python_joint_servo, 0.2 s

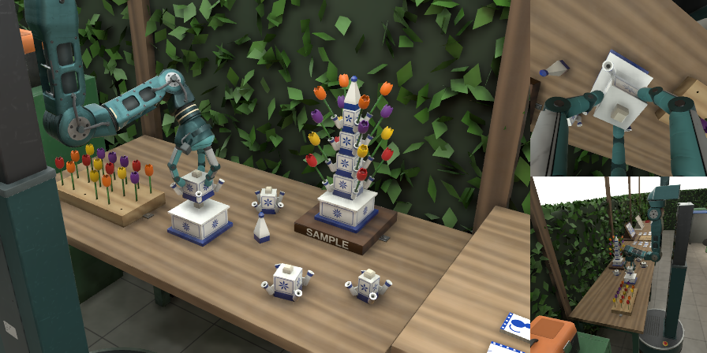R joints 10 -9 112 -39 -93 -107, 321 -114 155, 0 -1 -100, -2 100 -1, 59, tips 0 -33 152, 35 20 152, -34 20 152. Torso joints 789. Base. Camera -643 -1071 836, 71 54 -45, 60 -80 -1
arm.servo_j([0.175, -0.158, 1.956, -0.689, -1.621, -1.866])
arm.gripper.move(0.059)
arm.move_thumb(0.000, -0.033, 0.152)
arm.move_index(0.035, 0.020, 0.152)
arm.move_middle(-0.034, 0.020, 0.152)
torso.move(0.789)
base.move(0.000, 0.000, 0.000)

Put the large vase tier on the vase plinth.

arm.servo_j([0.167, -0.156, 1.933, -0.684, -1.612, -1.846])
arm.gripper.move(0.044)
arm.move_thumb(0.000, -0.022, 0.148)
arm.move_index(0.015, 0.011, 0.146)
arm.move_middle(-0.014, 0.010, 0.146)
